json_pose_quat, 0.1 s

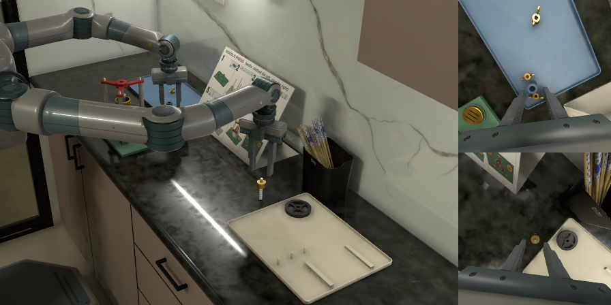R 697 -520 115, 0 1 -100, 50 -87 -1, 47. L 723 125 23, 0 0 -100, 94 -35 0, 48. Base. Camera -242 -1807 1140, 46 72 -52, 85 -53 1
{"right": {"position": [0.697, -0.520, 0.115], "rotation": [0.003, -0.966, -0.259, 0.000], "gripper": 0.047}, "left": {"position": [0.723, 0.125, 0.023], "rotation": [0.001, -0.820, -0.572, 0.000], "gripper": 0.048}, "base": [0.000, 0.000, 0.000]}

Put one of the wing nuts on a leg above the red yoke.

{"right": {"position": [0.696, -0.520, 0.115]}, "left": {"position": [0.723, 0.126, 0.020]}, "base": [0.000, 0.000, 0.001]}
